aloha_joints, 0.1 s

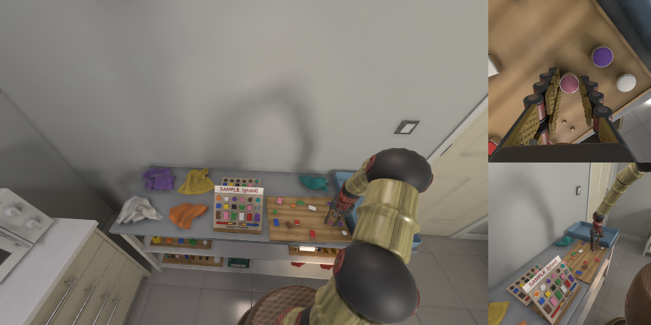R joints 44 22 41 86 0 32 9, 430 -389 841, 0 0 -100, -81 -59 0, 24. Torso joints 246. Base. Camera 58 168 1743, 70 -16 -69, -22 -98 0
[0.774, 0.382, 0.709, 1.497, 0.003, 0.550, 0.164, 0.18, 0.246, 0.000, 0.000, 0.000]

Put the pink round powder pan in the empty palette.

[0.748, 0.354, 0.694, 1.509, 0.002, 0.583, 0.191, 0.15, 0.246, 0.000, 0.000, 0.000]
